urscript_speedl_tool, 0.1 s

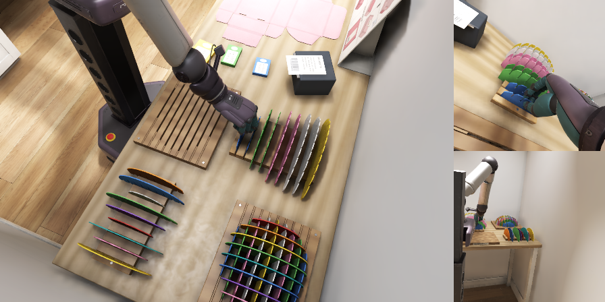R 65 689 420, 13 99 -6, 92 -14 -36, 0, tips 15 41 124, 25 53 125, 6 54 125, -10 40 61, -21 40 55. Base. Camera 754, 2 90 44, 100 -3 0

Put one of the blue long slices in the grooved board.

speedl(in_tool([0.000, 0.013, -0.157, 0.00, 0.00, 0.00]), a=5)
rq_move(255)
set_thumb([0.000, 0.000, 0.000])
set_index([0.000, 0.000, 0.000])
set_middle([0.000, 0.000, 0.000])
set_ring([0.000, 0.000, 0.000])
set_little([0.000, 0.000, 0.000])
set_base([0.000, 0.000, 0.00])
